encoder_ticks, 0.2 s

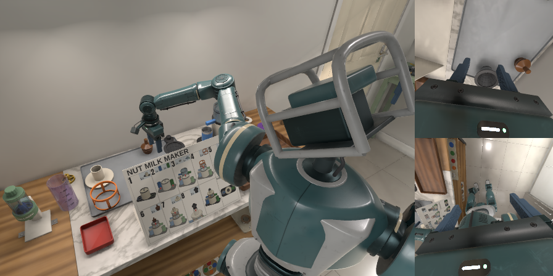R joints 160 24 -116 84 -30 106 -126, 333 -116 1419, 0 0 -100, 0 -100 0, 110. L joints 104 41 94 97 81 77 34, 64 661 1032, 1 -1 -100, 16 99 -1, 60. Torso joints 483. Base. Camera -415 -67 1734, 59 52 -62, 66 -75 0
3869,2322,726,3009,1712,3253,613,110,3228,2519,3113,3154,2971,2922,2433,60,483,0,0,2048

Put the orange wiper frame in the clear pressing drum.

3869,2322,726,3009,1711,3253,612,110,3230,2610,3116,3128,2985,2905,2383,60,483,0,0,2048
